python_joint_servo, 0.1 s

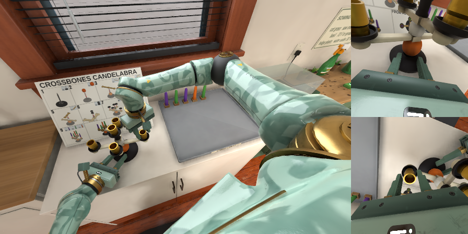R joints 93 32 -96 101 -127 98 29, 484 -125 110, 0 1 -100, -18 98 1, 39. L joints 18 20 -38 98 64 -29 150, 500 0 27, 57 -76 -30, -80 -60 0, 41. Torso joints 277. Base. Head -37 48. Camera 153 -47 551, 54 -40 -74, -60 -80 0
right.servo_j([1.630, 0.563, -1.670, 1.762, -2.209, 1.708, 0.509])
right.gripper.move(0.039)
left.servo_j([0.319, 0.341, -0.658, 1.716, 1.110, -0.503, 2.612])
left.gripper.move(0.041)
torso.move(0.277)
base.move(0.000, 0.000, 0.000)
head.move(-0.639, 0.833)

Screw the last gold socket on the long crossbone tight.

right.servo_j([1.679, 0.560, -1.733, 1.757, -2.145, 1.644, 0.062])
left.servo_j([0.320, 0.334, -0.659, 1.699, 1.098, -0.518, 2.621])
left.gripper.move(0.040)
head.move(-0.638, 0.834)
